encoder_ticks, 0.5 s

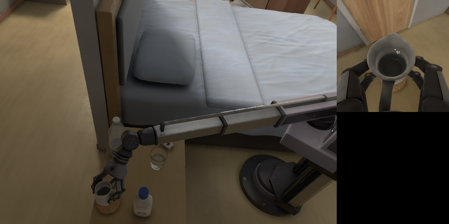R joints -54 271 275 36 -59 36, 634 1004 674, -9 72 -69, 99 13 0, 58, tips 19 -38 146, 18 36 146, -18 37 146, -18 -40 146. Torso joints 515. Camera 258 1239 1647, 34 -58 -74, -79 -60 10
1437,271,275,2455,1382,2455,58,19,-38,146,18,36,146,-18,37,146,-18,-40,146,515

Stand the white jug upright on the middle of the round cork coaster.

1438,270,274,2467,1387,2447,43,18,-7,137,18,-7,130,-18,-7,130,-18,4,131,457
